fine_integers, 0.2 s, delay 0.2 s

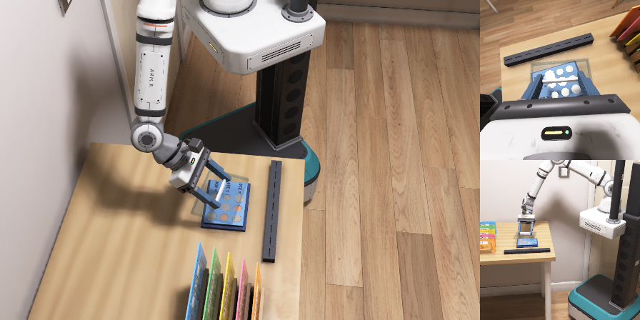R 364 493 79, -50 53 -68, 74 67 -2, 69. Base. Camera 699 1153 1123, -32 -54 -78, -86 51 0
36354,49255,7943,-9639,-21519,-3930,6900,0,0,0

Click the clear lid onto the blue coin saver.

34769,49242,6442,-7461,-22339,-3054,5939,-1,0,-1
